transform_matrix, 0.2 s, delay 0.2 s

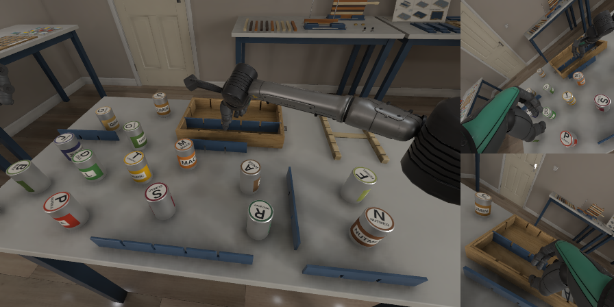R 664 90 895, 9 17 -98, 100 2 9, 17, tips 15 31 124, 24 63 125, 6 62 125, -10 41 65, -22 39 59. L 371 377 1120, 0 0 -100, -100 0 0, 17, tips 15 -31 124, 23 -63 125, 6 -63 125, -10 -41 66, -21 -39 59. Base. Head 7 34. Camera 163 11 1256, 71 10 -70, 12 -99 -2
right matrix: -0.032 0.996 0.087 0.664 0.985 0.017 0.171 0.090 0.169 0.092 -0.981 0.895; gripper: 0.017; thumb: 0.015 0.031 0.124; index: 0.024 0.063 0.125; middle: 0.006 0.062 0.125; ring: -0.010 0.041 0.065; little: -0.022 0.039 0.059
left matrix: 0.001 -1.000 0.002 0.371 -1.000 -0.001 -0.001 0.377 0.001 -0.002 -1.000 1.120; gripper: 0.017; thumb: 0.015 -0.031 0.124; index: 0.023 -0.063 0.125; middle: 0.006 -0.063 0.125; ring: -0.010 -0.041 0.066; little: -0.021 -0.039 0.059
base: 0.000 0.000 0.000
head: 0.120 0.598

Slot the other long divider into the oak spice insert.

right matrix: -0.026 0.997 0.068 0.561 0.992 0.018 0.121 0.110 0.120 0.071 -0.990 0.896; middle: 0.005 0.063 0.125; ring: -0.010 0.040 0.066; little: -0.021 0.039 0.059
left matrix: 0.001 -1.000 0.003 0.371 -1.000 -0.001 0.000 0.377 0.001 -0.003 -1.000 1.120; index: 0.024 -0.063 0.125
